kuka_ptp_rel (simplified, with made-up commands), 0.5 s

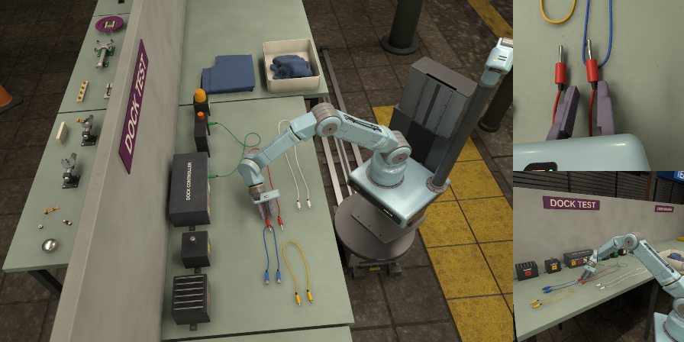R joints 25 47 2 79 31 82 36, 671 -106 19, 28 73 -62, 93 -36 0, 26. Torso joints 388. Base. Camera 1163 558 1297, -37 -52 -77, -78 62 -5

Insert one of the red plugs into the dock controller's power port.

PTP_REL {A1 -0.05, A2 0.14, A3 0.08, A4 0.65, A5 0.49, A6 -0.66, A7 -0.40}
GRIP(0.0)
